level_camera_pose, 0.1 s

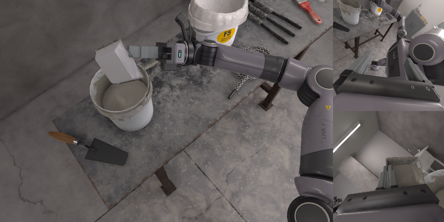R -124 467 390, -92 -34 -18, -37 66 65, 2. L -68 342 -285, 44 54 71, 89 -35 -29, 94. Camera 819, -8 90 43, 100 8 0
R469617348408466482463566565002 L483585179544554571589465471094

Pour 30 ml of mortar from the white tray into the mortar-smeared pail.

R469613348408466482462566565000
